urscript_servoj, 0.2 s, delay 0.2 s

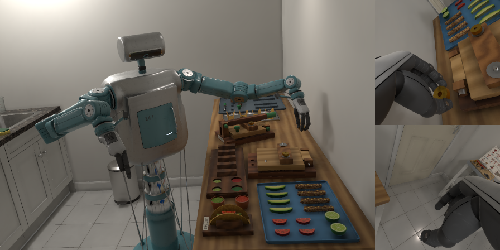R joints 79 63 -58 95 -115 76 -134, 563 -375 275, 3 16 -99, 97 -25 -1, 29, tips 15 17 124, 15 77 125, 6 43 74. L joints 56 51 -14 52 69 -78 -45, 556 538 160, 0 0 -100, -92 40 0, 22, tips 17 -27 125, 24 -62 126, 6 -65 125. Torso joints 368. Base. Camera 1511 -749 734, -79 53 -31, 58 81 -11
servoj([1.3860, 1.1011, -1.0150, 1.6594, -1.9995, 1.3266, -2.3368]) # right
rq_move(179) # right
set_thumb([0.015, 0.017, 0.124]) # right
set_index([0.015, 0.077, 0.125]) # right
set_middle([0.006, 0.043, 0.074]) # right
servoj([0.9695, 0.8897, -0.2378, 0.9003, 1.2025, -1.3628, -0.7847]) # left
rq_move(197) # left
set_thumb([0.017, -0.027, 0.125]) # left
set_index([0.024, -0.062, 0.126]) # left
set_middle([0.006, -0.065, 0.125]) # left
set_torso([0.368])
set_base([0.000, 0.000, 0.0000])

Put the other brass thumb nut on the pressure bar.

rq_move(180) # right
servoj([0.6778, 0.9534, -0.1906, 1.3872, 0.9561, -1.2614, -0.0020]) # left
rq_move(236) # left
set_thumb([0.017, -0.040, 0.121]) # left
set_index([0.023, -0.055, 0.124]) # left
set_middle([0.006, -0.059, 0.123]) # left
